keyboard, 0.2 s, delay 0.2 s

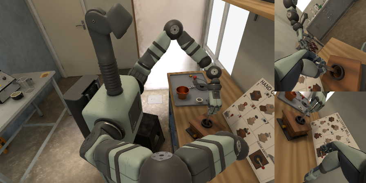R 300 606 326, 1 100 0, 77 -1 64, 81, tips 13 -10 103, 18 89 104, 3 90 105, -11 90 102. L 302 601 555, -5 100 -5, 6 5 100, 0, tips 12 -30 104, 21 -47 106, 5 -39 102, -8 -36 47. Base. Camera 780, -7 61 79, 99 12 0

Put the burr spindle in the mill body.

L> x1
